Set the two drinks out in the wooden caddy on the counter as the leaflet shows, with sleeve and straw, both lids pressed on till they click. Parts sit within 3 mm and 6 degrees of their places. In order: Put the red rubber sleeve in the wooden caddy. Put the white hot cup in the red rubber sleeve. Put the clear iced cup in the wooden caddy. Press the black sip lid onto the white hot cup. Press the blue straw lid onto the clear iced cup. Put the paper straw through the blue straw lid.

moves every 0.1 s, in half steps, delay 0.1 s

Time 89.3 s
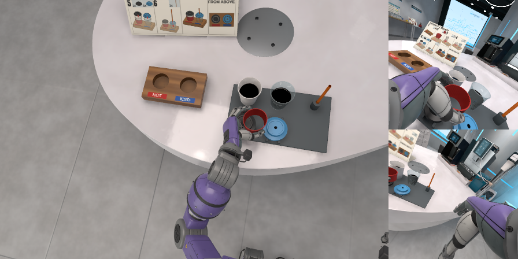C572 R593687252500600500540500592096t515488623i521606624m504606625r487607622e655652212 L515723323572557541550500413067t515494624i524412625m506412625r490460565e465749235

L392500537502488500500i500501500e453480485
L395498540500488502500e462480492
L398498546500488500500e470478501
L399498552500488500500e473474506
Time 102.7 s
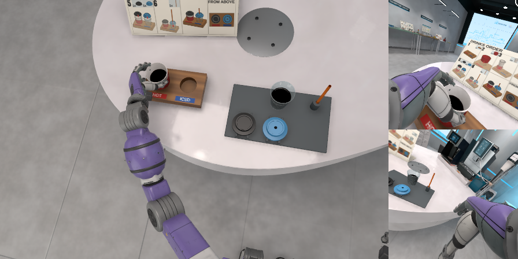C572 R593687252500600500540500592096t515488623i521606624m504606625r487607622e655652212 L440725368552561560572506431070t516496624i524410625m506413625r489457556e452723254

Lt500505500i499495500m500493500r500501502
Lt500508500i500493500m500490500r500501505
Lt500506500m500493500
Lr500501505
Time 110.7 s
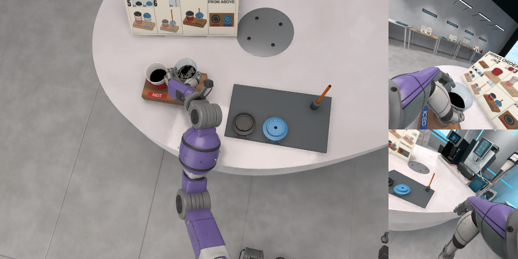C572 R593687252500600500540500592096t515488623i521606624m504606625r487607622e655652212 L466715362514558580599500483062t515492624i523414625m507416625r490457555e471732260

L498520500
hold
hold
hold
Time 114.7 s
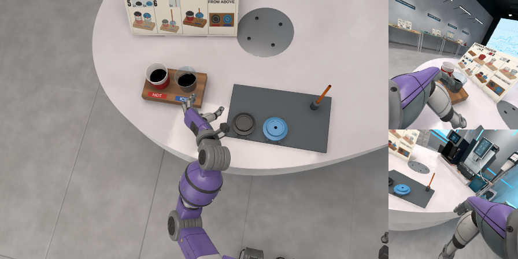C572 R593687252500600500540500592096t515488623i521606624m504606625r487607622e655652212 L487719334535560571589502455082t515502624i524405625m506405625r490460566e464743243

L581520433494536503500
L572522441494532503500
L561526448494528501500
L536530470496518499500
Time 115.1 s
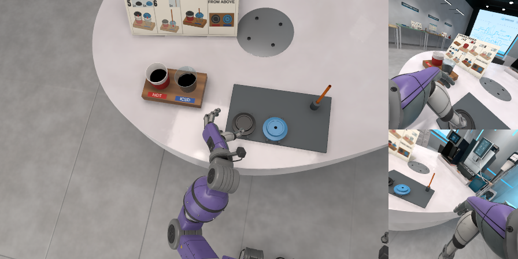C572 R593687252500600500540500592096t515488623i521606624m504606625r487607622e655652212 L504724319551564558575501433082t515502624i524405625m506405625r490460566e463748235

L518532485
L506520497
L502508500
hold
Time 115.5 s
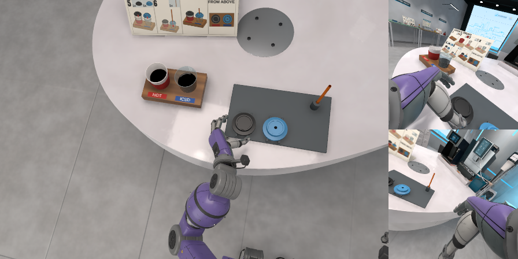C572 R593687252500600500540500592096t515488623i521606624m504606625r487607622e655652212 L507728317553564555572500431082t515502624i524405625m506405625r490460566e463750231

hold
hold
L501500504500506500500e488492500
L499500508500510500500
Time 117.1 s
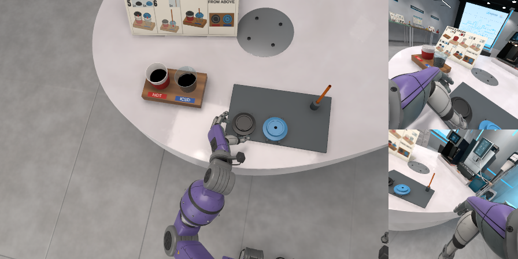C572 R593687252500600500540500592096t515488623i521606624m504606625r487607622e655652212 L507728320558564550565500424073t515508624i519397625m505443606r490460566e460748231

Lt500504499m501513472
hold
Lm500501494
Lm500500495
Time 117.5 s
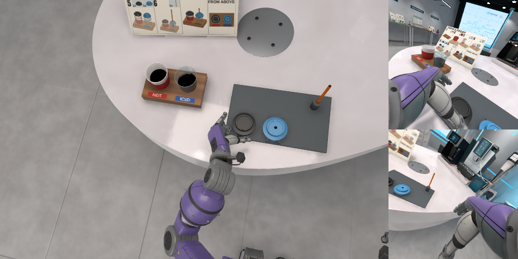C572 R593687252500600500540500592096t515488623i521606624m504606625r487607622e655652212 L507728320558564550565500424070t515512623i516398625m506456578r490460566e460748231

L502506502t500495501i499505500
L509516509t500489501i499511500
L519528515t500488501i500510500
L526540522t500489500
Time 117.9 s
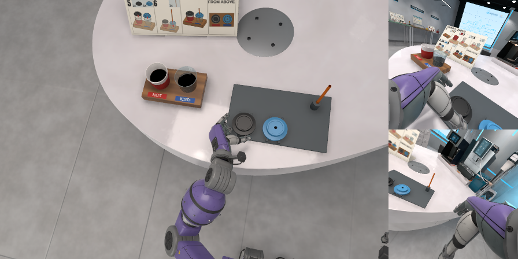C572 R593687252500600500540500592096t515488623i521606624m504606625r487607622e655652212 L509732321558564550565500424054t515502624i515409626m506456574r490460566e461749231

L528542522t500495500i500500499
L521534519i500502500
L514522512t500493500i500508500m500500499r500500499
Lt500499500i500501500m501500500r500500501
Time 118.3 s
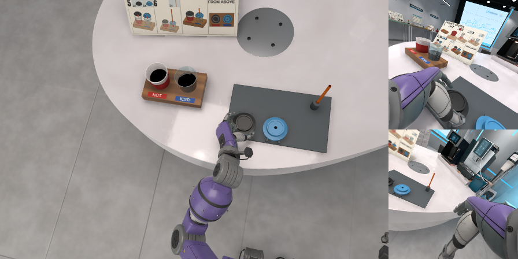C572 R593687252500600500540500592096t515488623i521606624m504606625r487607622e655652212 L513739325558564550565500424046t515496624i515413626m506456574r490460566e466751231

Li500498500
L500500500t500502500m500500501r500500501
hold
Lt500495500i500504500
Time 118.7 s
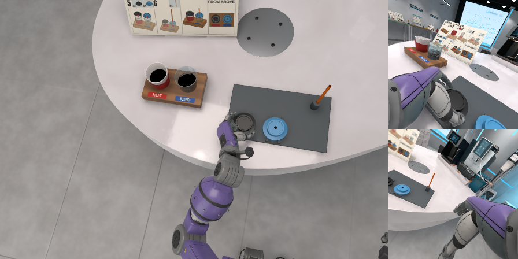C572 R593687252500600500540500592096t515488623i521606624m504606625r487607622e655652212 L513739325558564550565500424047t515495624i515411626m506456574r490460567e466752231

hold
Lt500495500i500504500
Lt500496500i500504500
Lt500496500i500504500
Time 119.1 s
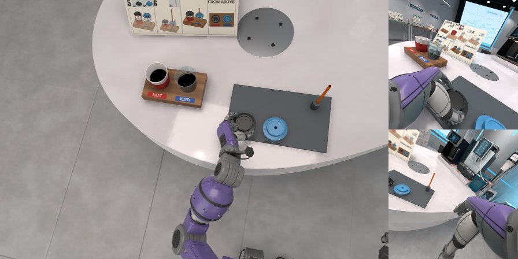C572 R593687252500600500540500592096t515488623i521606624m504606625r487607622e655652212 L513739325558564550565500424039t515490624i515416626m506456574r490460567e466752231

Lt500496500i500504500
Lt500497500i500505500
Lt500501500i500501500
Lt500494500i500506500m500500499r500500498
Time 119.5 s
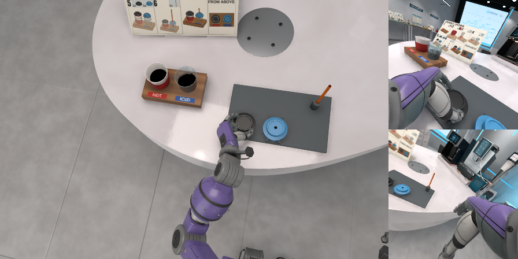C572 R593687252500600500540500592096t515488623i521606624m504606625r487607622e655652212 L513739325558564550565500424035t515488624i515419626m506456574r490460567e466752231

Lt501487499i501512499m500500497r500500497
Lt501484498i501515498r500500497
Lm500500497r500500497
Lt501483497i502517497m500500497r500500497
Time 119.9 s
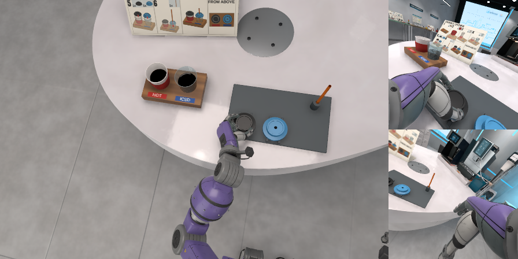C572 R593687252500600500540500592096t515488623i521606624m504606625r487607622e655652212 L513739325558564550565500424032t515486624i515421626m506456572r490460564e466752231

L500492500m500500497r500500497
L500478500t500484498m500500497r500500497
L498454502m500500497r500499497
L493430505e495472547
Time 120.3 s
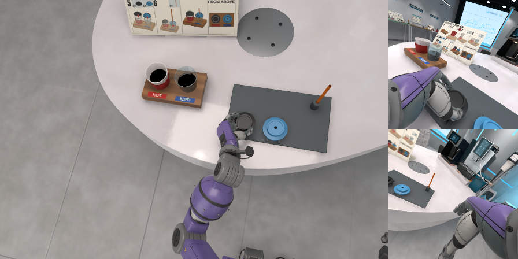C572 R593687252500600500540500592096t515488623i521606624m504606625r487607622e655652212 L513734325558564550565500424029t515484624i516422625m506456567r490459559e466750234

L481418511t501485498m500500497r500499498e488462556
L467414519e484456555
L450426528t502486498m500500497r500499498
L431438539
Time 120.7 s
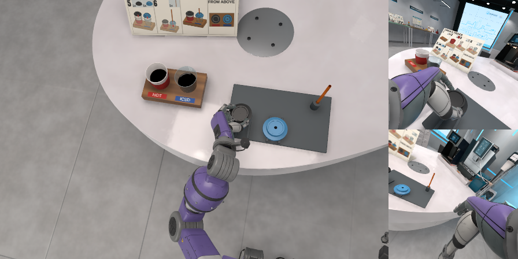C572 R593687252500600500540500592096t515488623i521606624m504606625r487607622e655652212 L508719328558564550565500424028t515483624i516423625m506456565r490458557e464744242

L416458547
L407474555
L403486555
L400490558
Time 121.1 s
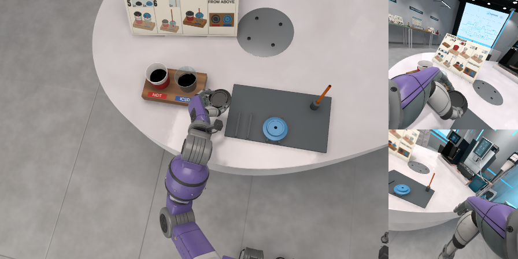C572 R593687252500600500540500592096t515488623i521606624m504606625r487607622e655652212 L488711340558564549565500424028t515483624i516424625m506456563r490458556e457735248

L401492555
L401494557
L403492557
L400492558
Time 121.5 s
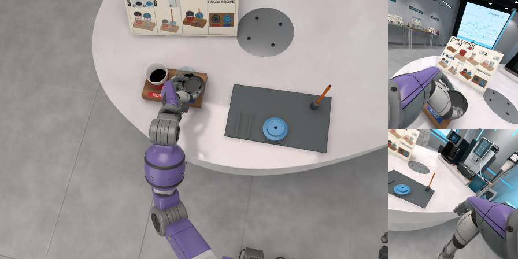C572 R593687252500600500540500592096t515488623i521606624m504606625r487607622e655652212 L468709352559564549564500424028t515483624i516424625m506456563r490458556e453727251

L400492558
L400492558
L409498552
L424508544
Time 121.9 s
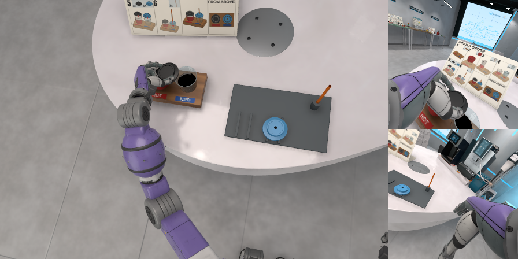C572 R593687252500600500540500592096t515488623i521606624m504606625r487607622e655652212 L449707362559564549564500423027t515483624i516424625m506456563r490458556e452718256

L446520532
L472528516
L493528507
L500516502
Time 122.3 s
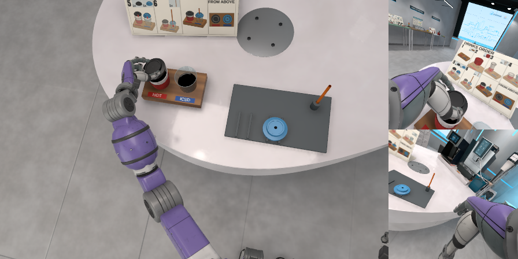C572 R593687252500600500540500592096t515488623i521606624m504606625r487607622e655652212 L440712368559564550565500424028t515483624i516424625m506456563r490458556e453711260

hold
L500500500500498500500
hold
hold
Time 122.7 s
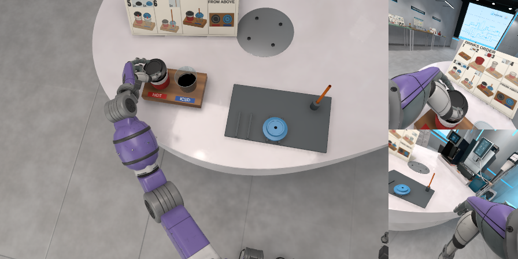C572 R593687252500600500540500592096t515488623i521606624m504606625r487607622e655652212 L440713368558564550565500424029t516484624i516423625m506456563r490458556e453711260

L502510500500500502500
L504518497
L504524497
L502524500
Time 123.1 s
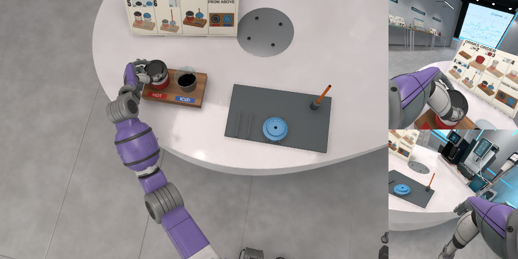C572 R593687252500600500540500592096t515488623i521606624m504606625r487607622e655652212 L440716368557565550565501424031t516485625i516422625m506456563r490458556e453714259

L500524500
L500522500
L500524500
L502528502
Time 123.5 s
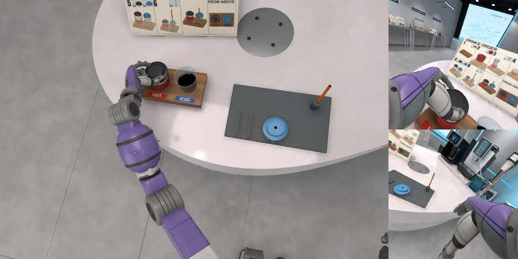C572 R593687251500600500540500592096t515488623i521606624m504606625r487607622e655652212 L440718367558564551566502424032t519486625i517421625m506456563r490458556e453715259

L502528502
L502524502
L504510501t496484497m500499500r500499500
L505496503
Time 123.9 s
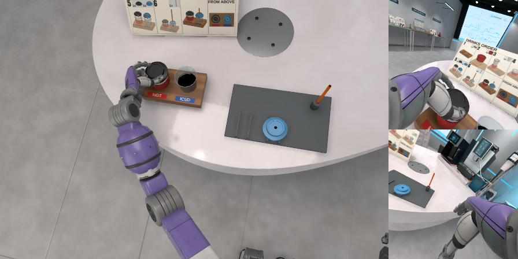C572 R593687251500600500540500592096t515488623i521606624m504606625r487607622e655652212 L440719367558564551565502424032t519485624i517420625m506456563r490457556e453716258

L503484504
L502476500
L500476498
hold
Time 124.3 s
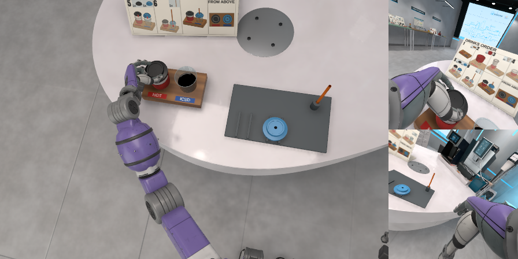C572 R593687252500600500540500592096t515488623i521606624m504606625r487607622e655652212 L440715368557565550565501424033t514486624i516420625m506455563r490457556e453713259

Lt503483498
hold
hold
hold
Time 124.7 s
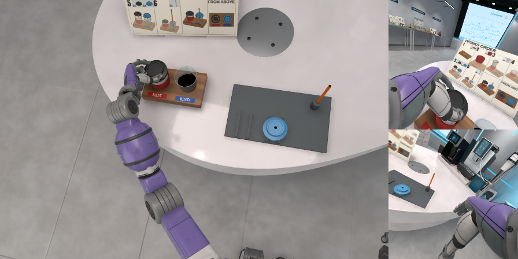C572 R593687252500600500540500592096t515488623i521606624m504606625r487607622e655652212 L440715368558565550565501424033t515486624i516420625m506455563r490457556e453713259

hold
L500506502
L498512502
L500514500
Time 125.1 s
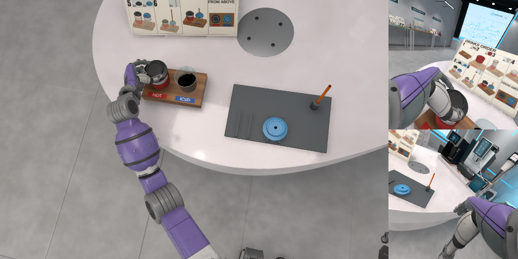C572 R593687252500600500540500592096t515488623i521606624m504606625r487607622e655652212 L440716368558565550565501424033t515486624i516420625m506455563r490457556e453714260

L500512500
L500506500
hold
hold
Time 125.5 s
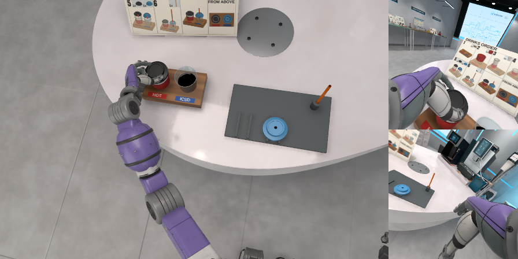C572 R593687252500600500540500592096t515488623i521606624m504606625r487607622e655652212 L440718368558565550565501424033t515486624i516420625m506455563r490457556e453714259

L500502500t500491499i500509499
Lt500499500i500500501
Lt500501500i500499500
L500500500t500502500i500499500
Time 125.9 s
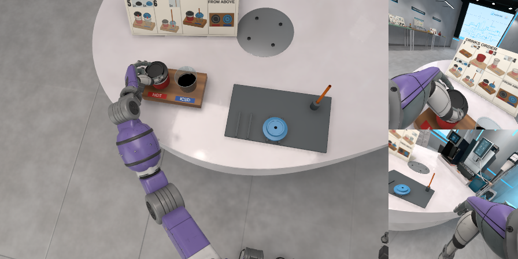C572 R593687252500600500540500592096t515488623i521606624m504606625r487607622e655652212 L440718368558564550565501424035t515487624i515418626m506455563r490457556e453714259

Lt500502500i500499500
Lt500503500i500498500
Lt500508500i500492500m500501504r500502504
Li500493500m500502507r500501505
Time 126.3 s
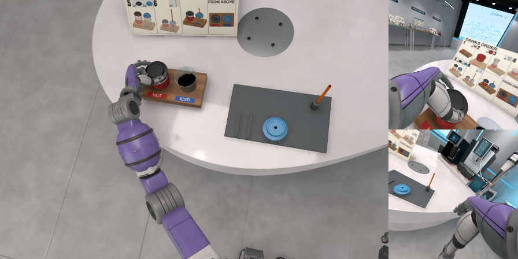C572 R593687252500600500540500592096t515488623i521606624m504606625r487607622e655652212 L440718368558565550565501424041t515491624i515415626m506456564r490457557e453714259

Li500496500m500502507r500501505
Lm500500506r500501505
L498498498m500499504r500501504
L493488493m500499503r500501504
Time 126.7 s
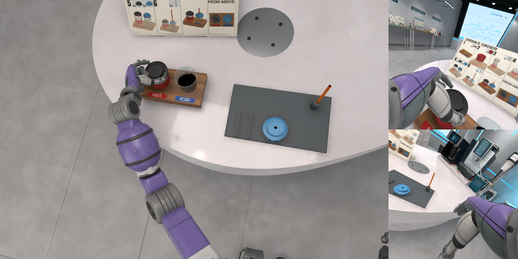C572 R593687252500600500540500592096t515488623i521606624m504606625r487607622e655652212 L440718368558565550565501424047t515496624i515411626m506457572r490459564e453714259

L486474486
L482460474
L486454464500502500500
L520468457498506500500
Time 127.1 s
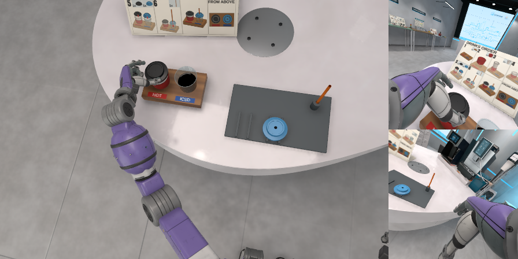C572 R593687252500600500540500592096t515488623i521606624m504606625r487607622e655652212 L437712364557565550566501424048t515496624i515411626m506456574r490460566e451713258

L556490457498508500500
L584508457500510500500
L598516455500512500500
L606518452500512498500
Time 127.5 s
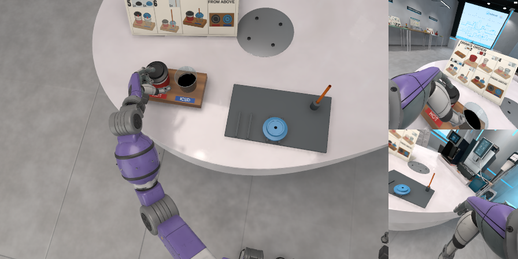C572 R593687252500600500540500592096t515488623i521606624m504606625r487607622e655652212 L450710355560565547561501421048t515496624i515411626m506456574r490460566e448720252

L606518454500512498500e506544471
L606518454498514498500e508538474
L606520454498514500500
L608518453500514500500
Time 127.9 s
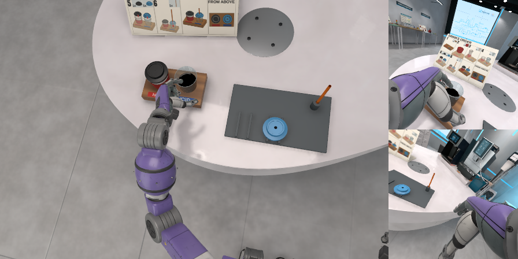C572 R593686252500600500540500592096t515488623i521606624m504606625r487607622e655652212 L475714343564565541554501416048t515496624i515411626m506456574r490460566e451731244

L606520454500512498500
L606518454500512498500
L606518454498512500500
L602516454498512500500
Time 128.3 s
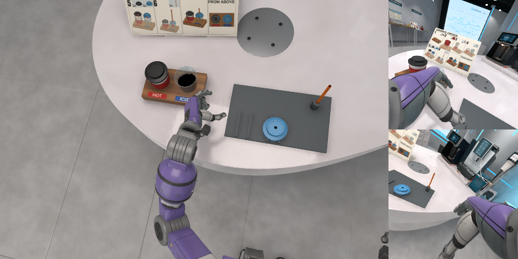C572 R593687252500600500540500592096t515488623i521606624m504606625r487607622e655652212 L497718333567565536547501412048t515496624i515411626m506456574r490460566e456738242

L606518452498514498500
L604518454500512498500
L600518454500512500500
L595520457500512500500
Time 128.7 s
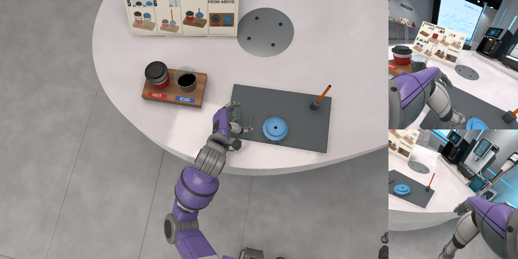C572 R593687252500600500540500592096t515488623i521606624m504606625r487607622e655652212 L516721324569565531541500409048t515496624i515411626m506456574r490460566e461743241

L579524464500510500500
L553530476
L523530490
L506522497
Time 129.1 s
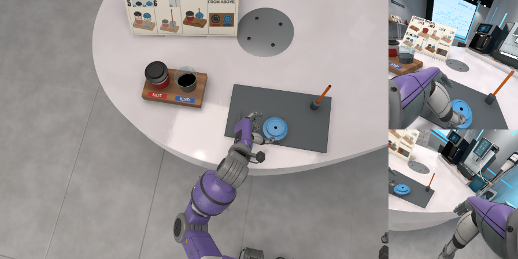C572 R593687252500600500540500592096t515488623i521606624m504606625r487607622e655652212 L530726317571565527536500407048t515496624i515411626m506456574r490460566e468747240

L502510500
hold
hold
hold
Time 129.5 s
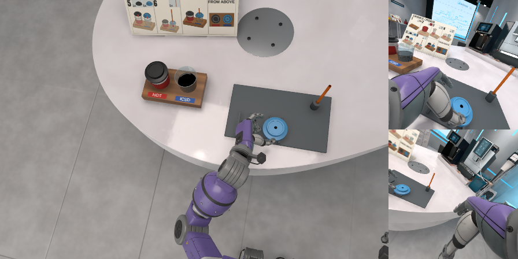C572 R593687252500600500540500592096t515488623i521606624m504606625r487607622e655652212 L531728317571565527536500407048t515496624i515411626m506456574r490460566e468749239

L509510503
L517522507
R500500500 L528536512
L534542513
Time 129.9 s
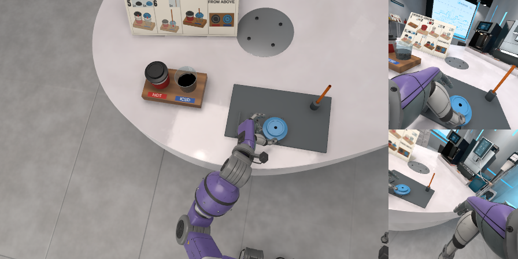C572 R593687252500600500540500592096t515488623i521606624m504606625r487607622e655652212 L533731318571565527535500407048t515496624i515411626m506456574r490460566e469750238

L532540511
L523528507
L511516504
hold
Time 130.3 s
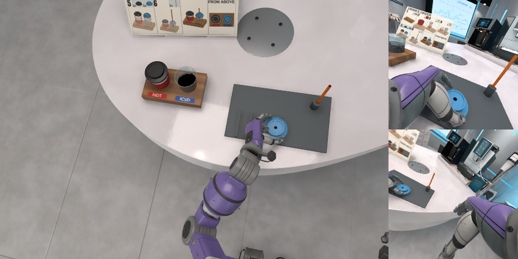C572 R593687252500600500540500592096t515488623i521606624m504606625r487607622e655652212 L539739320571565527535500406048t515496624i515411626m506456574r490460566e474753237

L500500500
hold
Lt500497500i500502500
Lt500495500i500504500
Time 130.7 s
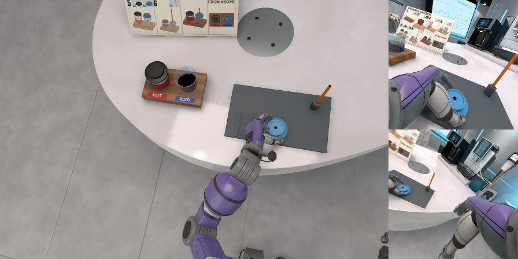C572 R593687252500600500540500592096t515488623i521606624m504606625r487607622e655652212 L539739320571565527535500407047t515496624i515411626m506456574r490460566e474753237

L500502500t500495500i500504500
Lt500495500i500504500
L500500500t500495500i500504500
Li500504500
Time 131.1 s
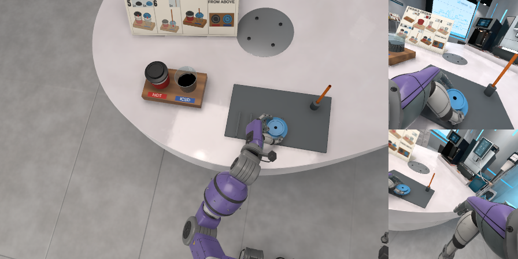C572 R593687252500600500540500592096t515488623i521606624m504606625r487607622e655652212 L539739320571565527535500407039t515490624i515416626m506456574r490460566e474753237

Lt500496500i500505500
Li500505500
Li500503500
Lt500491499i500508499m500500498r500500498
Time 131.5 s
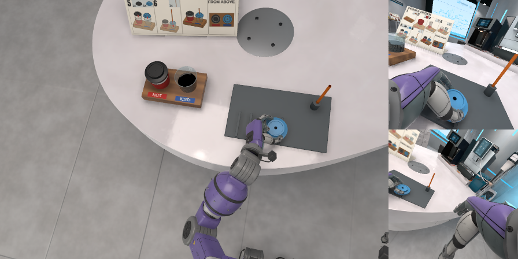C572 R593687252500600500540500592096t515488623i521606624m504606625r487607622e655652212 L539739320571565527535500407035t515488624i515419626m506456574r490460566e474753237

Lt501485498i501514498m500500497r500500497
Lt501485498i502515498m500500497
Lt501483498i502517498m500500497r500500497
L500496500m500500497r500500497
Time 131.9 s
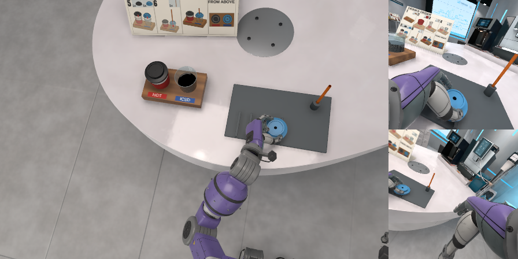C572 R593687252500600500540500592096t515488623i521606624m504606625r487607622e655652212 L539739320571565527535500407032t515486624i515421625m506456571r490459563e474753237

L498486500m500500497
L496472503m500500497r500500497
L491448505
L479430511500498500500t501484498m500500497r500499497
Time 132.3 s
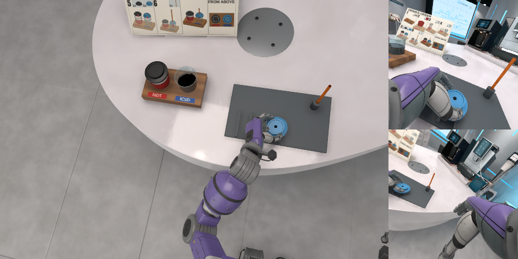C572 R593687252500600500540500592096t515488623i521606624m504606625r487607622e655652212 L538733321571565527536500407030t515484624i516423625m506456567r490459559e475751240

L455432525500494500500
L435448536498492500500e471464533
L420464545498490500500m500499498r500499499
L412474550500488500500
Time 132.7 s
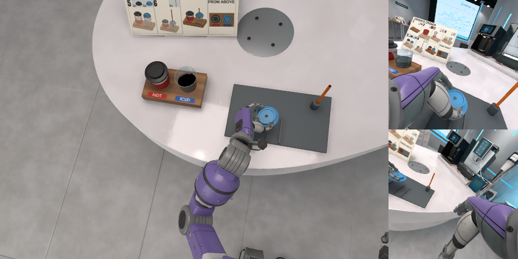C572 R593687252500600500540500592096t515488623i521606624m504606625r487607622e655652212 L528722326570565530540500408028t516483624i516423625m506456564r490458557e472745247

L409478552502486500500
L411478552502488500500
L409478552500488500500
L409478552500486500500
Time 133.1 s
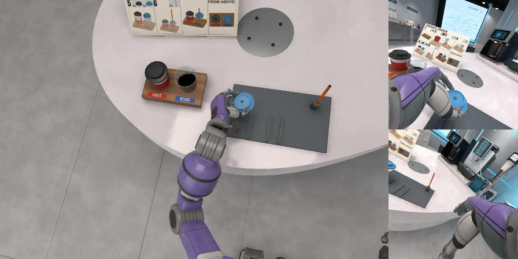C572 R593687252500600500540500592096t515488623i521606624m504606625r487607622e655652212 L507717339567565536548500412028t516483624i516423625m506455563r490458557e464738250

L409478550500486500500
L409478550500486500500
L409478552500486500500
L409478552500486500500
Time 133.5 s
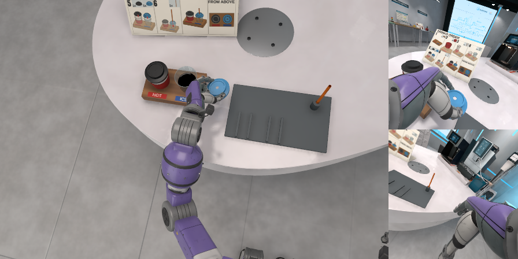C572 R593687252500600500540500592096t515488623i521606624m504606625r487607622e655652212 L490713349564565542555499417028t515482624i516423625m506455563r490458557e461733252

L410478550500486500500
L412480550502488502500
L427494541502490502500
L446508530500490502500
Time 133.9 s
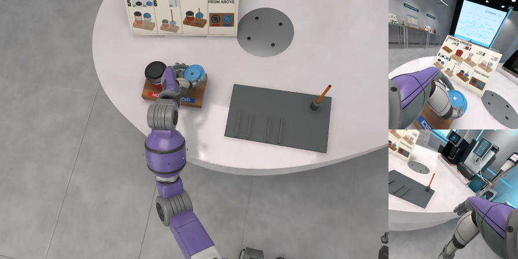C572 R593687252500600500540500592096t515488623i521606624m504606625r487607622e655652212 L470708360560565547563499422028t515482624i516423625m506455563r490458557e458723258

L470522519
L489526508
L498520502
hold
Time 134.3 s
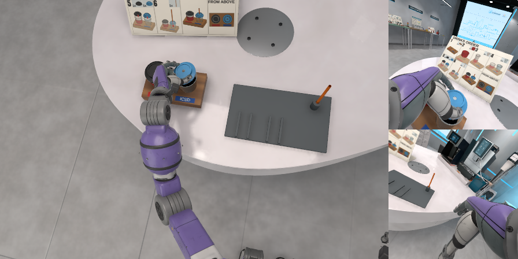C572 R593687252500600500540500592096t515488623i521606624m504606625r487607622e655652212 L465712363558565549565500424028t515483624i516423625m506455563r490458557e458723258

hold
hold
hold
L502508498502500500500
